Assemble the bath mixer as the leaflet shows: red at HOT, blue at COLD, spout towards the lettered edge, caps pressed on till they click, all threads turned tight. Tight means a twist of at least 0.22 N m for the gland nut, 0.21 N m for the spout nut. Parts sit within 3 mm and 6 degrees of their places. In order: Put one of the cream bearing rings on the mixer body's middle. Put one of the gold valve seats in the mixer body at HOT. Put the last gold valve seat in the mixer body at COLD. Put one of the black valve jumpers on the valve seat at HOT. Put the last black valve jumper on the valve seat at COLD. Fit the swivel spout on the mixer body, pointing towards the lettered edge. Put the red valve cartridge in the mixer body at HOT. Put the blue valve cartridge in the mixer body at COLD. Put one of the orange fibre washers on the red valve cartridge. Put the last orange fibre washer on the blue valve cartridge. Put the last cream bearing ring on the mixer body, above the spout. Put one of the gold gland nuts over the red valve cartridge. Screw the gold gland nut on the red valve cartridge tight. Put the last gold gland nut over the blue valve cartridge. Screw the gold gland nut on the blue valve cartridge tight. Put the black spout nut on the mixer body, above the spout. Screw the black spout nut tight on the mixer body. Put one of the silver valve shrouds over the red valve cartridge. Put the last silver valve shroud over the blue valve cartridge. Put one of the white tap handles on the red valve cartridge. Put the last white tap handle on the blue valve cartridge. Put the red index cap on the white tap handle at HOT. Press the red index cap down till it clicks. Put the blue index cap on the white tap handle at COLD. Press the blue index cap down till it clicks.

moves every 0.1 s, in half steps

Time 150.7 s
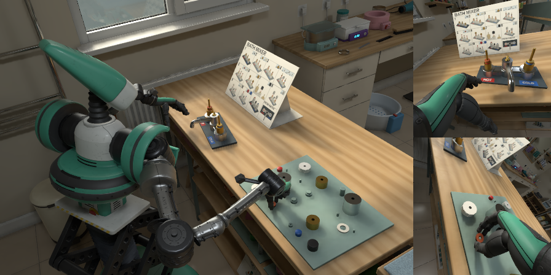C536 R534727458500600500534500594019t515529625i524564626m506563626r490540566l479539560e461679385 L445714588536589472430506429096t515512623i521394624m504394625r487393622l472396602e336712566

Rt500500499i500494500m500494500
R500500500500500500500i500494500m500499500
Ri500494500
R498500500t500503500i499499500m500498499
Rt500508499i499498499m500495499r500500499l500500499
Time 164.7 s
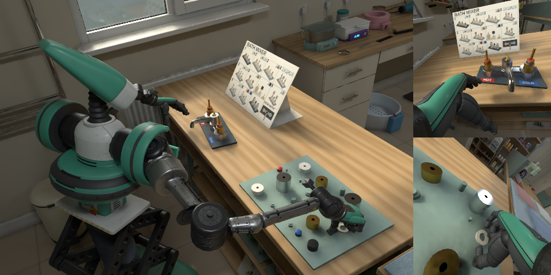C536 R585732429500600500593500537029t516516607i516577607m507543575r490540566l479539560e483675394 L445714588536589472430506429096t515512623i521394624m504394625r487393622l472396602e336712566

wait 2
R500502500t500502500i500498501
Rt501505500i501495501
Ri501495500
Rt501505500i501495500
Ri500495500
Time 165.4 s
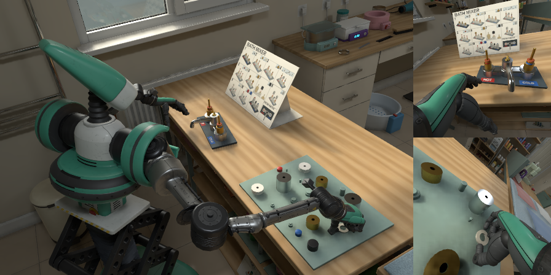C536 R585732429500600500593500537022t516521607i517572607m507543575r490540566l479539560e483675394 L445714588536589472430506429096t515512623i521394624m504394625r487393622l472396602e336712566

Ri500495500
Ri500495500
Rt500497500i500499500
Rt500500499i501498499m500500498r500500499l500500499
Rt500502499m500500497r500500497l501500497
Rt500504499i500496499m500500497
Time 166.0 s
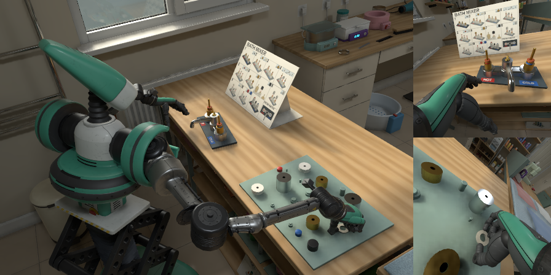C536 R585732429500600500593500537019t517521606i518568607m507543573r490540565l479539559e483675394 L445714588536589472430506429096t515512623i521394624m504394625r487393622l472396602e336712566

Ri500496499m500500497r500500497
Rm500500497r500500497l500500498
Rt500501499i501496499m500500497l500500498
Rt500502499m500500497r500501497l500500498
Rm500500497l500501498
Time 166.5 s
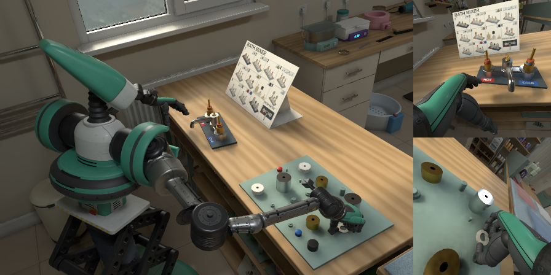C536 R585732429500600500593500537019t517522607i517569607m507543568r490540560l479540555e483675394 L445714588536589472430506429096t515512623i521394624m504394625r487393622l472396602e336712566

R500498500t499501499m500501498
R500490500i500496499r499501500e498504500
R500482500e500502500
R500472502t500501499m500500501l500500501
R497462506500498500500
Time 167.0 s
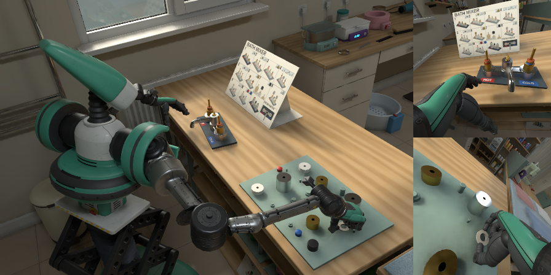C536 R585729429500600500593500537019t517522607i517569608m507544566r490541560l478541554e482676393 L445714588536589472430506429096t515512623i521394624m504394625r487393622l472396602e336712566

R492456511498494502500r500500501
R484448528500492502500
R471444549500488500500e493496495
R456450571500486500500e491502495
R446462585500482502500
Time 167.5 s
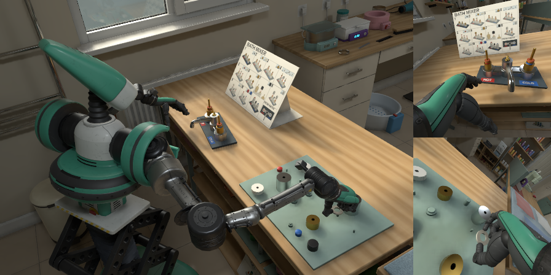C536 R579717438500600500590500544019t517522607i517569608m507544567r490541560l478541555e481674392 L445714588536589472430506429096t515512623i521394624m504394625r487393622l472396602e336712566

R441474595500480502500
R438480599500478502500
R438484601500478502500t500502499i501496498r500500499l501500499e509498505
R438484601500476502500i501495498m500500499r500501498e517498510
R438484599500474502500t500503499m500500498l500500498e520500513
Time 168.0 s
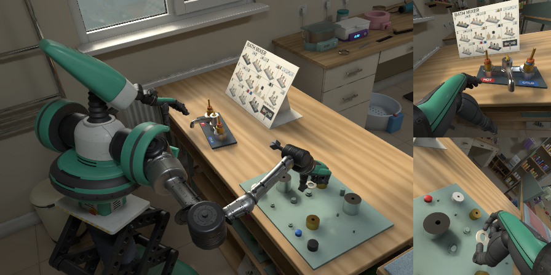C536 R564712462499600498580501560019t517522607i517568608m507544567r490541560l479541554e482673393 L445714588536589472430506429096t515512623i521394624m504394625r487393622l472396602e336712566

R438482599499474504500t499503499r500501498
R436482598501474504500
R436482598501472504500t499502499
R438482599500470502500i500496499
R438482599500470502500t500501499m500500501r500500501l501500501e545490536
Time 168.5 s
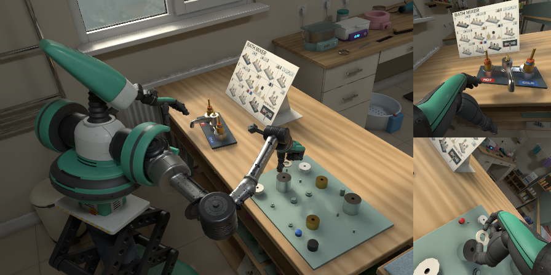C536 R549707487498600498564503577019t517522607i517568608m507544565r490542558l478540553e490670398 L445714588536589472430506429096t515512623i521394624m504394625r487393622l472396602e336712566

R438484599500472502500e547492541
R438484599502472502500m500500502r500499502l501500502e550490547
R438482599502470502500
R438482597501470504500
R438484597499470504500
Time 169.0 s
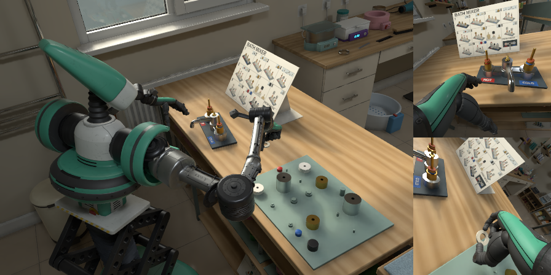C536 R534703511497600497542504591019t517522607i517568608m507544567r490541560l479540555e502666410 L445714588536589472430506429096t515512623i521394624m504394625r487393622l472396602e336712566

R438484599500472502500
R438482599502472502500
R438482599502472502500
R438482597502472502500
R438484597502472502500e530474591
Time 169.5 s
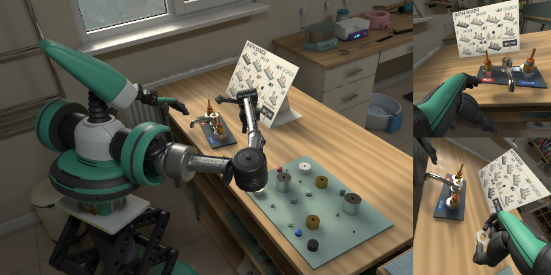C536 R518699536496600495518505598019t517522607i517568608m507544567r490541560l479540555e514661431 L445714588536589472430506429096t515512623i521394624m504394625r487393622l472396602e336712566

R438482597502474502500e523470596
R438480599502476502500
R438484599502478502500t499502499
R440482599502478502500t499501499
R438484597502478502500t499502499
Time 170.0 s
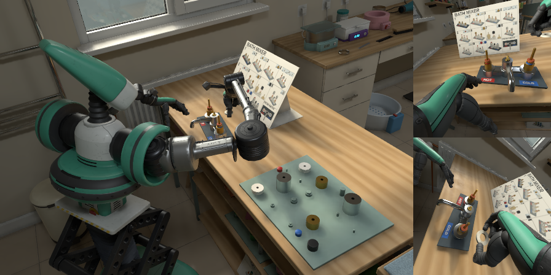C536 R503695561495600495497505600019t517522607i517568608m507544567r490541560l479540555e517655456 L445714588536589472430506429096t515512623i521394624m504394625r487393622l472396602e336712566

R438488597502480502500m500500499r500500499l500500499
R441502591502484502500t500503498i501495498r500501499e481488598
R449524580502486500500m500500498r500501498l500501498
R464540558502488500500
R480552532502492500500
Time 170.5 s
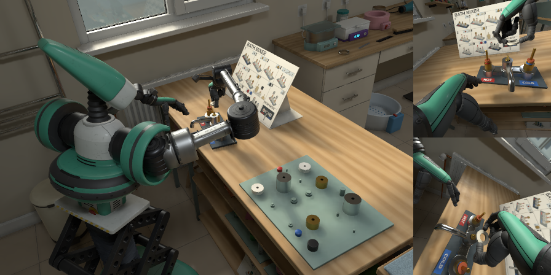C536 R489697582495600494482505598019t517523607i517569608m507544566r490542558l478541553e513654479 L445714588536589472430506429096t515512623i521394624m504394625r487393622l472396602e336712566

R494548513502496500500
R500540502502498500500t499501499m500500499
R500526498t499500499i500496499m500500501l500499501
Rr500500501
Rm500500502r500499502
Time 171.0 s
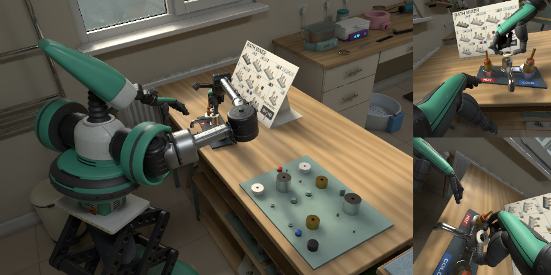C536 R488706584495600494480505598019t516522607i517568608m507544566r490542558l478541553e513657480 L445714588536589472430506429096t515512623i521394624m504394625r487393622l472396602e336712566

Rm500500502l501500501
hold
R500500500502500498500
R500502500509500493500
R498506500515500490500
R498514500513500492500
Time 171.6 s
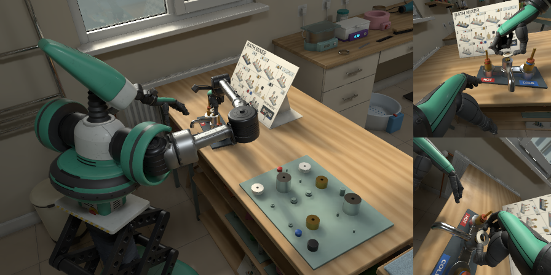C536 R489706584499600500480500598019t516522607i517568608m507544568r490541560l479541554e514658478 L445714588536589472430506429096t515512623i521394624m504394625r487393622l472396602e336712566

R498522500e503502494
R500522500
R500516500
hold
R500502498
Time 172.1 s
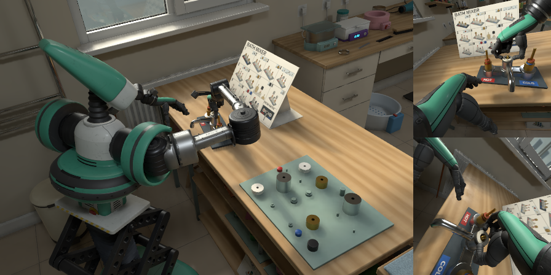C536 R489711584500600502480498598019t516522607i517568608m507544568r490541560l479541554e514659477 L445714589536589472430506429096t515512623i521394624m504394625r487393622l472396602e336712566

hold
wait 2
R500500500
hold
R500504500
R500508500
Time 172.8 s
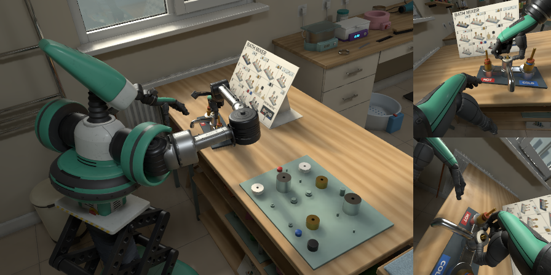C536 R489711584500600502480498598019t516522607i517568608m507544568r490541560l479541554e514659477 L445714588536589472430506429096t515512623i521394624m504394625r487393622l472396602e336712566

hold
hold
hold
R500500498500502500500t500501500i500498499
Rt501500500i500499500
Rt500499500i500501500
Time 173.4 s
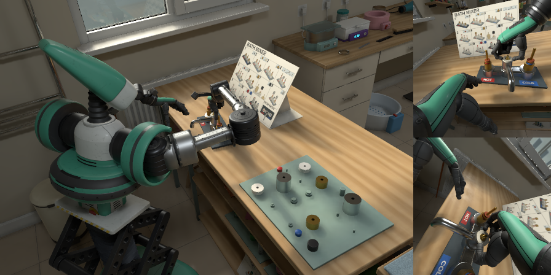C536 R489712584500600502481498598019t516522607i517568608m507544568r490541560l479541554e514659477 L445714588536589472430506429096t515512623i521394624m504394625r487393622l472396602e336712566

R498498500500498500500t500498500i500502500
R498486500t499497500i500503500
R500470500t499496500i499503500
R500458500t499495501i499508500m500500503r500500502l500500502
R500458500t500498500m500499505r500498503l500499504
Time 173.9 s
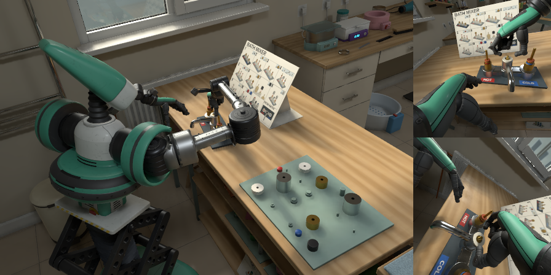C536 R489706584500600502480498598028t515516607i516575608m507544569r490541561l479540555e514658477 L445714588536589472430506429096t515512623i521394624m504394625r487393622l472396602e336712566

R500472500r500498503
R500488500i500501499m500500503r500499503l500499503
R500498500
Rm500500501
Rm500500501r500501501
Rt500499501i500501502m500500501
Rt502496508i500507510m499501512
